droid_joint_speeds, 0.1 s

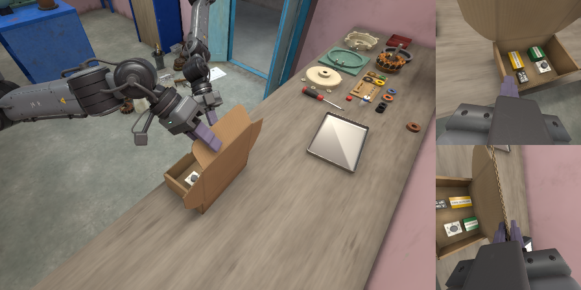R joints 21 10 -28 99 -24 -64 -39, 611 -41 1026, 68 26 -69, 71 0 70, 13. L joints 20 43 -66 103 6 -35 50, 493 118 874, 70 -33 -63, -43 -90 0, 0. Torso joints 535. Base. Camera 814 -288 1409, -39 51 -77, 78 63 2

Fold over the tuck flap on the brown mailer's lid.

[0.18, 0.39, -0.71, -0.21, 1.02, 0.71, -0.27, 0.96, -0.02, 0.01, -0.01, 0.02, 0.02, -0.01, -0.01, 1.00, -0.001, 0.000, 0.000, 0.00]
